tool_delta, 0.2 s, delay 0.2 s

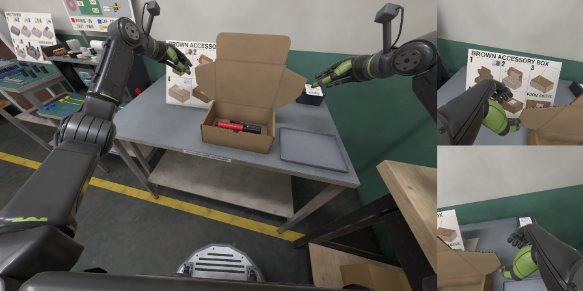R 336 216 494, -58 71 41, 57 -1 82, 51, tips 15 14 124, 21 80 126, 4 80 126, -13 81 122, -27 82 109. L -122 219 619, 70 71 6, 9 0 -100, 51, tips 15 -14 124, 21 -80 125, 4 -80 125, -12 -80 122, -27 -83 109. Base. Camera 443, 0 74 67, 100 0 0

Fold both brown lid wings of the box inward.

R503498505500500500494t500506500i500494500m500493500r500494500l500495500 L502501503500500500495t500494500i500506500m500506500r500506500l500506500 B500500500
